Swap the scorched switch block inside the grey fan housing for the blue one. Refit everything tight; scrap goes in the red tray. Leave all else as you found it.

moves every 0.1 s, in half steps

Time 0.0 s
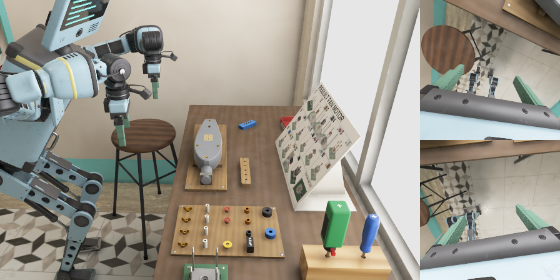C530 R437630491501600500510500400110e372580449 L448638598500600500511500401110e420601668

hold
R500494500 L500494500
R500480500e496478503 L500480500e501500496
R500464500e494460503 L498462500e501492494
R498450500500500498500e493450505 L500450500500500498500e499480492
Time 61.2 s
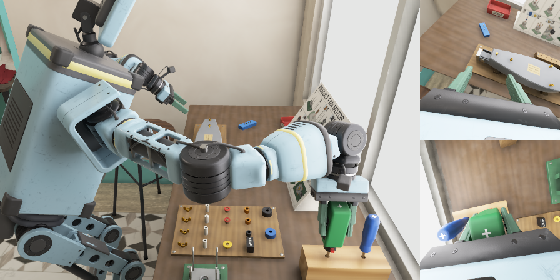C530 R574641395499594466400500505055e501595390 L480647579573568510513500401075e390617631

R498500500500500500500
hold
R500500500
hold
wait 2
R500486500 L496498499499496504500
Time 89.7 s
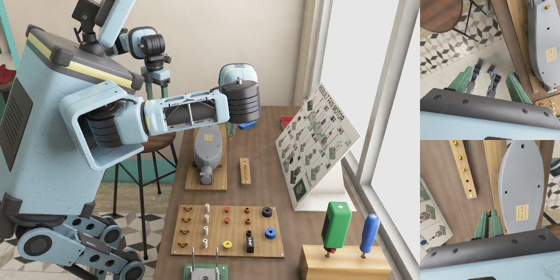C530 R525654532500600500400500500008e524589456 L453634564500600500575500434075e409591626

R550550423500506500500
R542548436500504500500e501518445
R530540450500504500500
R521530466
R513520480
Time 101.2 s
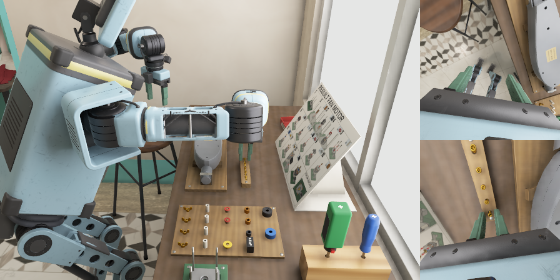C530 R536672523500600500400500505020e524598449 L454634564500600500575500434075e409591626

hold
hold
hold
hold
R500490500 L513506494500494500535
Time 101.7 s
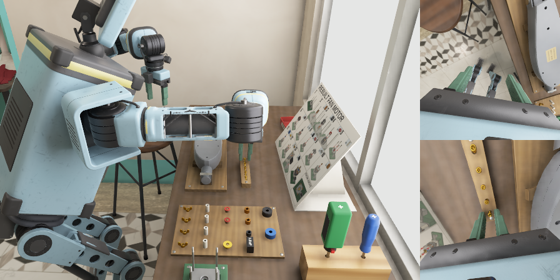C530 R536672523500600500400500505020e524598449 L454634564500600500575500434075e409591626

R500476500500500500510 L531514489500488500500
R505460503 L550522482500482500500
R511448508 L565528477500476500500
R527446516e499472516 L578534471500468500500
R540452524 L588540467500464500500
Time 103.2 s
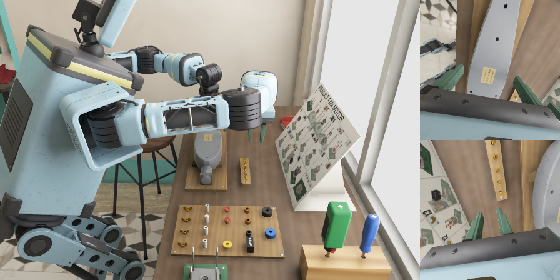C530 R546656529500600500400500505030e524592456 L503656546500600500600500496110e442602594

hold
hold
L500514498
L497528496
L497540496
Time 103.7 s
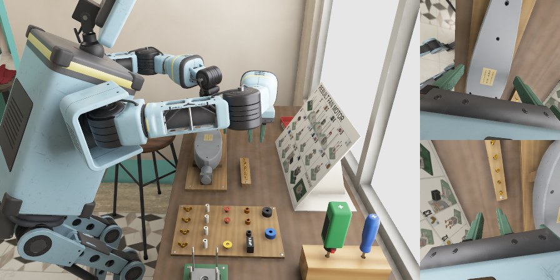C530 R546656529500600500400500505030e524592455 L503659546500600500600500496110e442603593

L500542498
L500534500
L500522500
hold
hold
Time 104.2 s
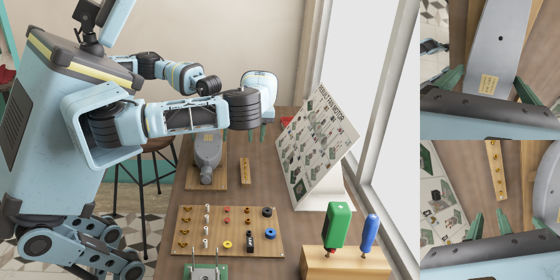C530 R546656529500600500400500505030e524592455 L503666546500600500600500496110e442607593

L500500500500500500460
L500500500500500500460
L500500500500500500460
L500500500500500498490
L500500500500500498490
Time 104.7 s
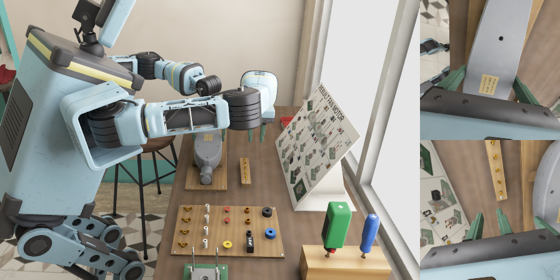C530 R546656529500600500400500505030e524592455 L502666546500600500600500496100e442607593

L500500500500500500490
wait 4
L500496500
L500488500
L500476500
L500466500
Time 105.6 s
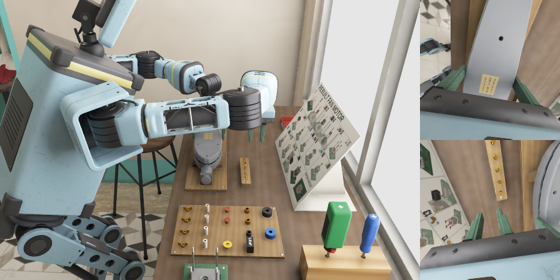C530 R546656529500600500400500505030e524592455 L502664546500600500600500496100e442606593

L500458500
L500454502
L500454510498510500500e495470509
R498500500 L498456525498522500500
R485500507 L494462552500528500500
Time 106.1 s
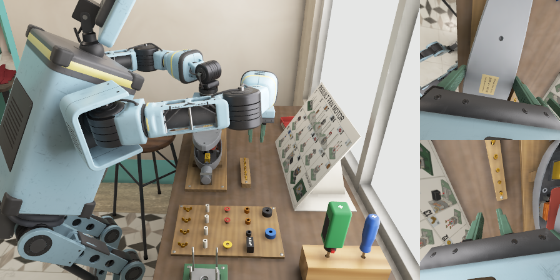C530 R546656529500600500400500505030e524591455 L502652548500600500599500488100e441599595

R467500511 L492470576500532500500
R446498519 L491480591500534500500
R431496524 L490488597500532500500
R415494528 L490494601500532500500
R404494532 L490498601500530500500
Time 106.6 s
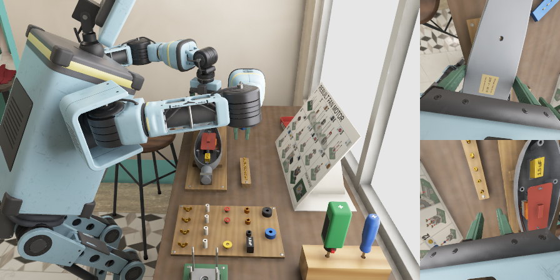C530 R531656534500600500400500505030e524590458 L500647572500600500591500459100e432597608

R400496533 L488502599500530500500
R402500532e492486540 L490504597500530500500
R417504528e492488538 L492506586500528500500
R435508521e493500534 L494506572502524500500
R454508514 L494504552502518500500
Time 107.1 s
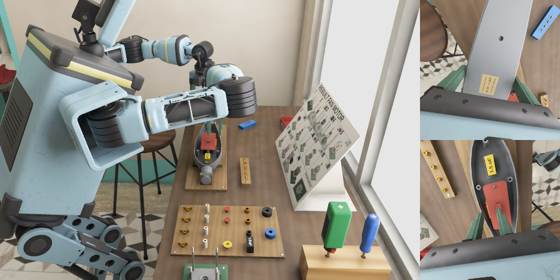C530 R507656542500600500400500505030e522589467 L497649596500600500577499437100e423598617

R471506509 L498500535500512500500
R485504505 L499500518
hold
hold
hold
R502508500
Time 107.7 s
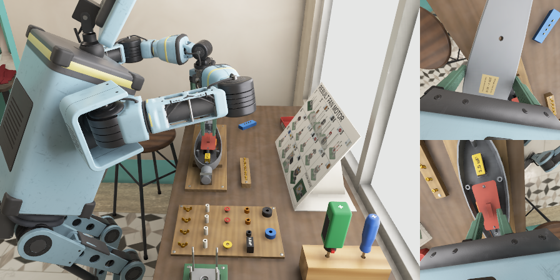C530 R503657543500600500400500505030e521589469 L496649601500600500574500433100e421598618

R500518500
R500522500
R500522500
R500518500
R500512498
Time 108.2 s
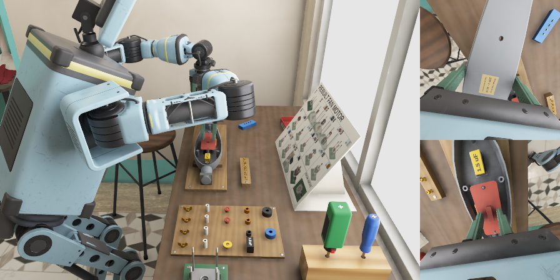C530 R503662543500600500400500505030e521592470 L496649601500600500574500433100e421598618

hold
hold
R500500500500500500479
hold
hold
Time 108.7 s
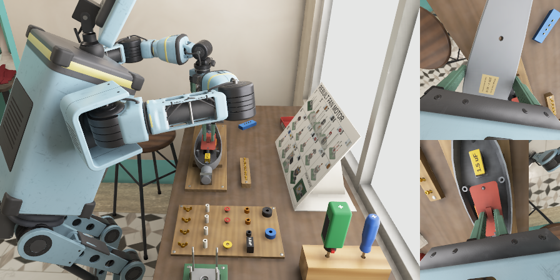C530 R503663543500600500400500505012e522592470 L496649601500600500574500433100e421598618

hold
R500500500500500500496
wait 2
R500494500
R500488500
R500478500
R502470500
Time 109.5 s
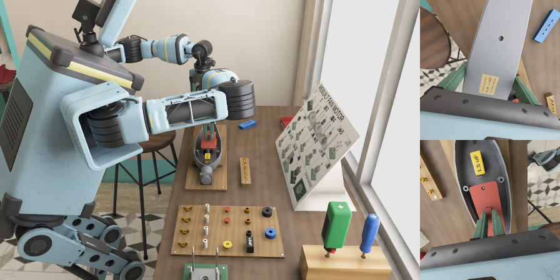C530 R503661543500600500400500505011e522591469 L496649601500600500574500433100e421598618

R518468489
R540472475
R563484461
R577498451e509498442
R585510448e507502444
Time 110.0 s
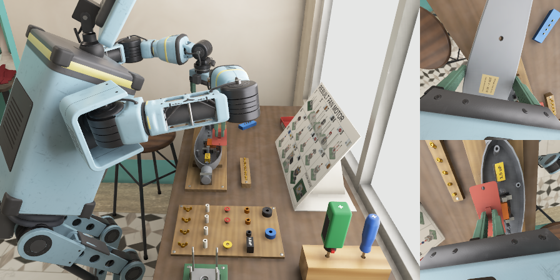C530 R515655535500600500400500505011e523589459 L496649601500600500574499433100e421598618

R585514448
R583520448
R583526448
R581534450
R579538452
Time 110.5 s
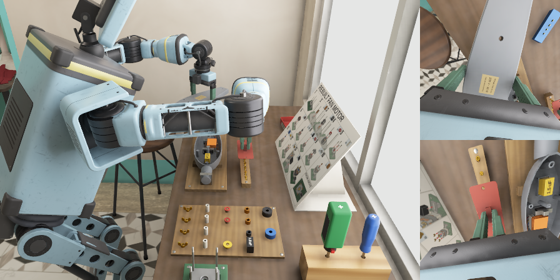C530 R538661521500600500400500505011e524593447 L496649601500600500574499433100e421598618

R570544456
R559548464
R540548475e499516494
R522544486
R509538494
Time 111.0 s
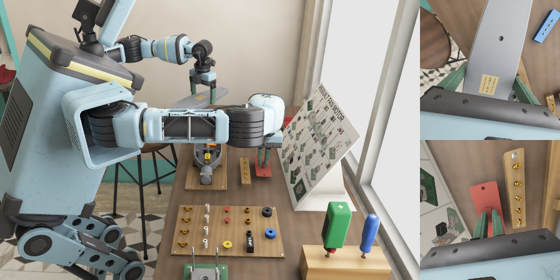C530 R552673513500600500400500505011e524599444 L497649601500600500574499433100e421598618

R502532498
R500518502
R500510502
hold
hold
